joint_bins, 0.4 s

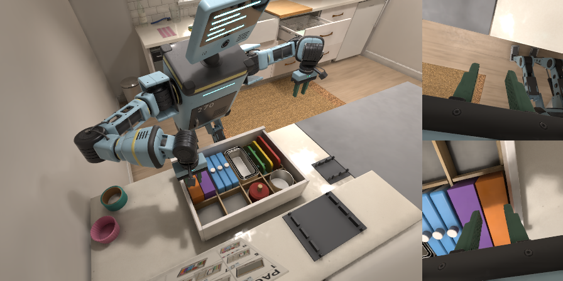R joints 126 63 -93 120 -82 93 65, 426 -294 143, 0 1 -100, -15 -99 -1, 34. L joints 132 91 -84 136 107 -107 39, 300 390 196, 0 0 -100, -14 -99 0, 41. Torso joints 424. Base. Camera 825 -419 802, -60 32 -73, 52 85 -6

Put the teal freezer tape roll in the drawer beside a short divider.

126 189 135 149 125 138 89 79 128 128 128 128 128 128 128 94 128 128 128 128
